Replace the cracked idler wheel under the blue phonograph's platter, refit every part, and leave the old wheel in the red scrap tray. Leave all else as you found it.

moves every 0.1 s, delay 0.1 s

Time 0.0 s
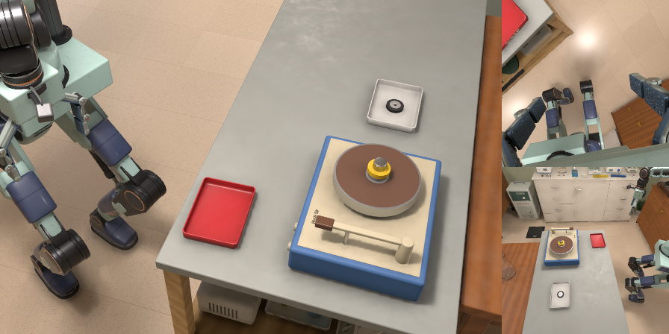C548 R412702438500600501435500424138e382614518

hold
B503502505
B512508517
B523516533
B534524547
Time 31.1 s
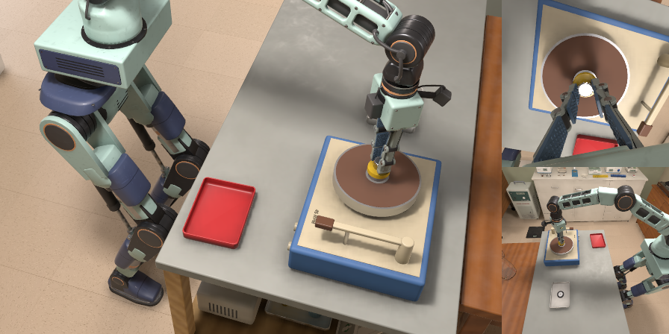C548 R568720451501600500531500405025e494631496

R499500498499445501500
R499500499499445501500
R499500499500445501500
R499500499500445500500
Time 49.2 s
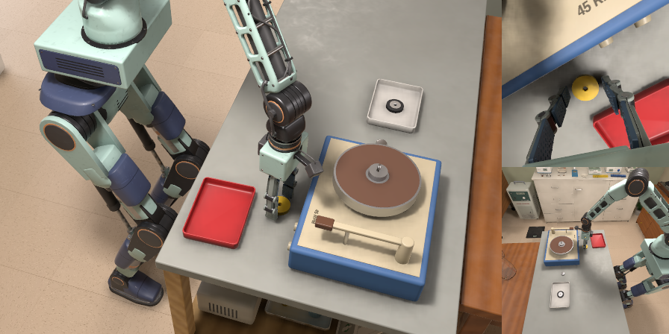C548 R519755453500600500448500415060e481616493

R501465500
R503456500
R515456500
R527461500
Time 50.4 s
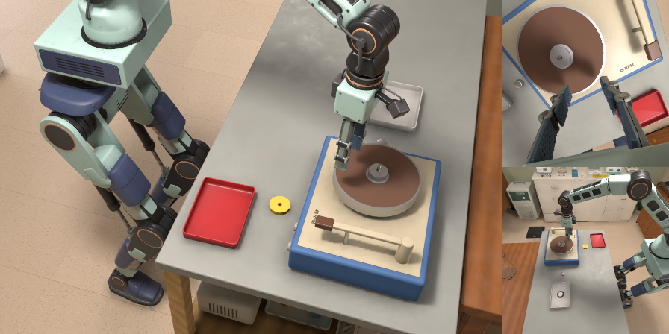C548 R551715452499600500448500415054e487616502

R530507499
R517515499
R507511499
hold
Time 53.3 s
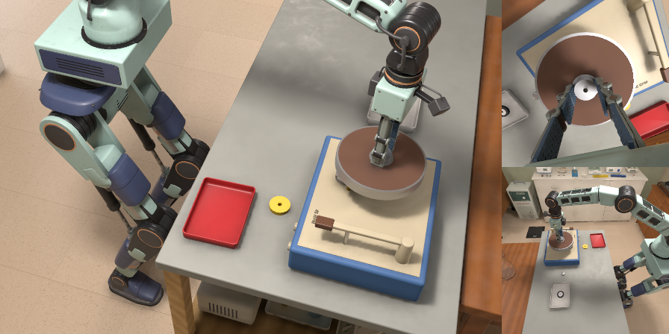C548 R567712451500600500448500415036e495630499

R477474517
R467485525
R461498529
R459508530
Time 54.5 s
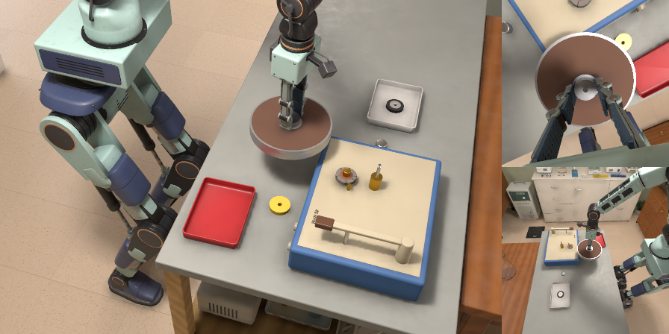C548 R523721485500600499447500415036e467593519

R478535516
R488541509
R496542503
R500535500
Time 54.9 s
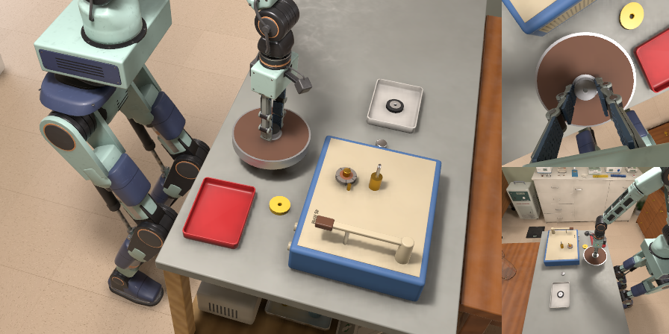C548 R515738491500600500447500415036e470595519

R500524500
R500514500
R500508500
R500503500
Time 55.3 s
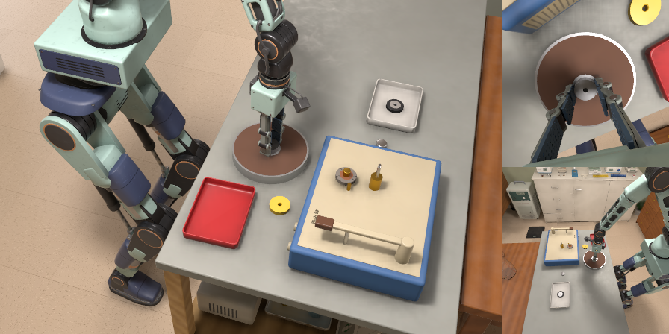C548 R515749491500600500447500415036e478601514

hold
hold
R500502500500499500516
R500501500
R500500500500500500500
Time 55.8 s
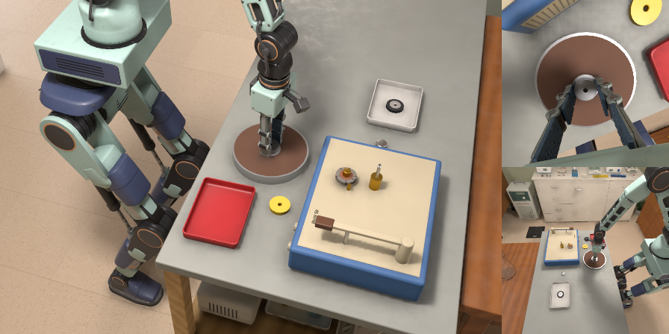C548 R515749491500600500447500415040e479602514

R500497500500501500491
R500488500500503500500
R502478498500505500500
R510469490500506500500
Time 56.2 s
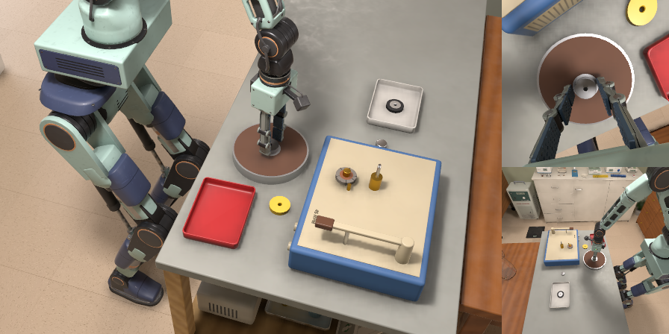C548 R515745491500600500445500417038e477601515

R521466481500506500500
R528469474500506500500
R532473471500506500500
R534477469500506500500
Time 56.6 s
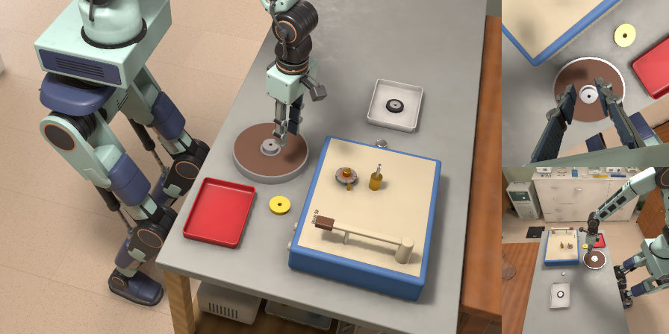C548 R525732482500600500437500422036e474598517

R534479468500506500500
R535481468500506500500
R535484468500506500500
R536490467500506499500
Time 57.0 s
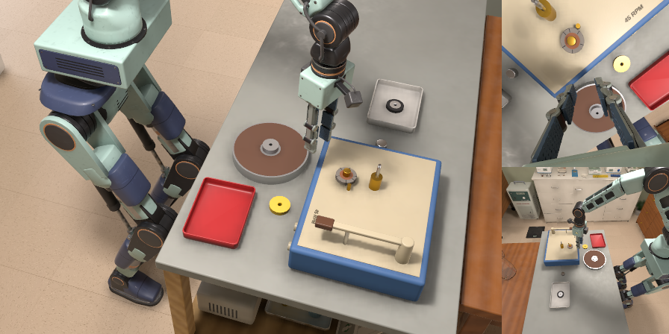C548 R540722468499600500430500428036e479603512

R534498470499505499500
R524508478499503499500
R513515488
R505511495
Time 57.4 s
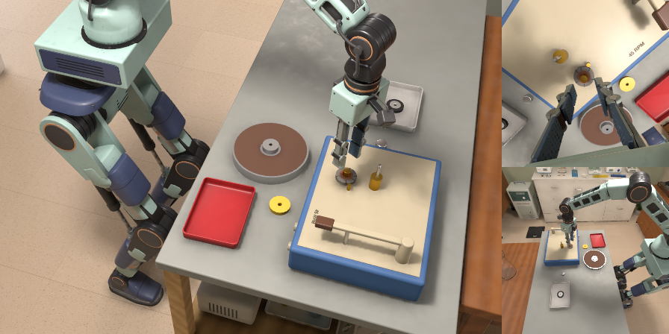C548 R552723456499600501426500433036e488615505

R502504499
hold
hold
R500507501
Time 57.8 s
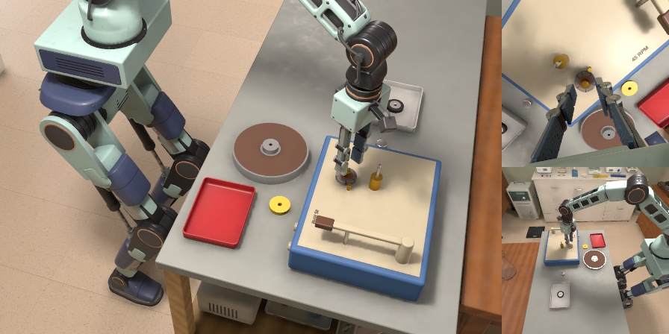C548 R553725456500600500426500433036e490618504

R500515501
R500517501
R500514500
R499507500
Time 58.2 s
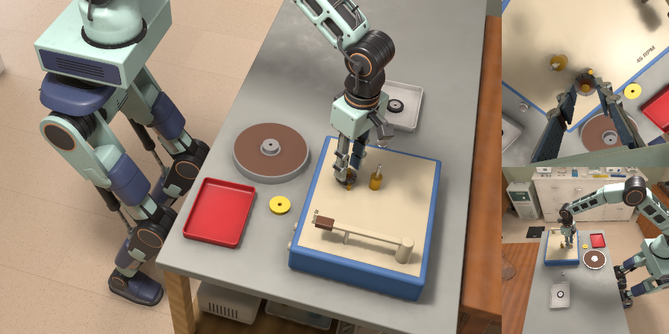C548 R553730456500600500426500433036e491619504

hold
R500500500
R500500500500500500471
hold
hold
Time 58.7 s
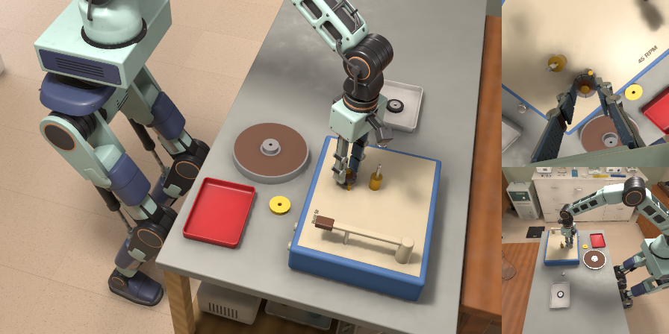C548 R553732456500600500426500433036e491620503

hold
hold
R500500500
hold
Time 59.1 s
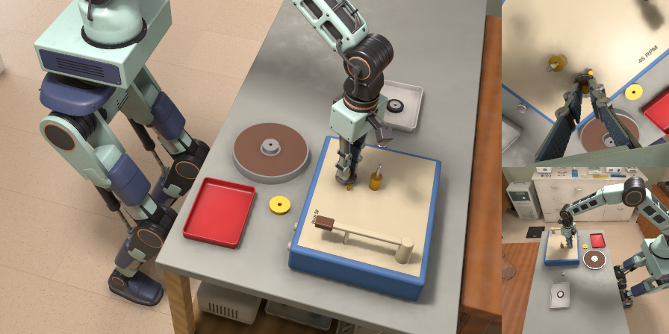C548 R553732456500600500426500433015e491620503

hold
R500498500
R500495500
R500493500
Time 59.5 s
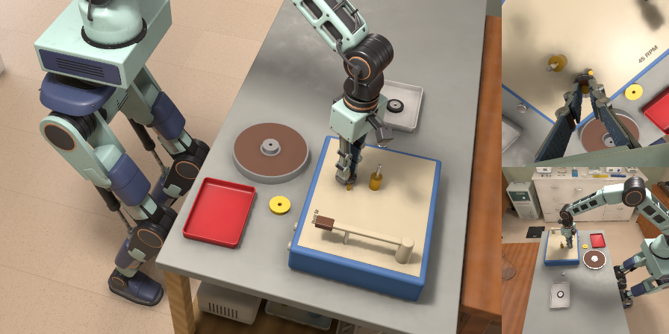C548 R553732456500600500426500433014e491620503

R500491500
R500488500
R500487500
R499495500
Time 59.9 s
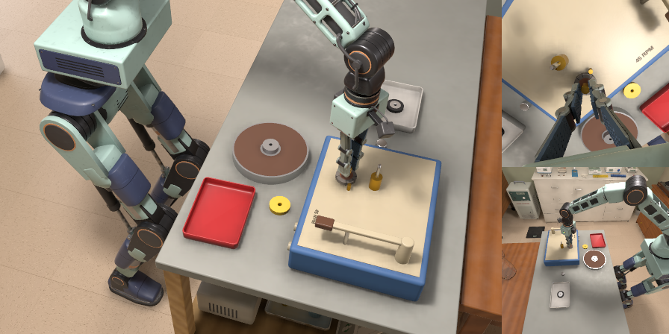C548 R553728456501600500426500433014e490619504

R500497500
hold
hold
hold
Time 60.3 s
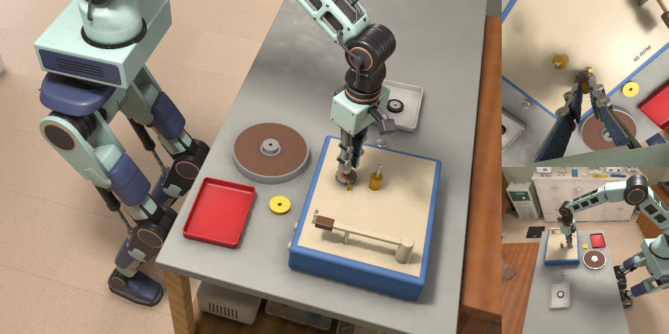C548 R553727456500600500426500433014e490618504

hold
R501492505
R504485513
R509487526
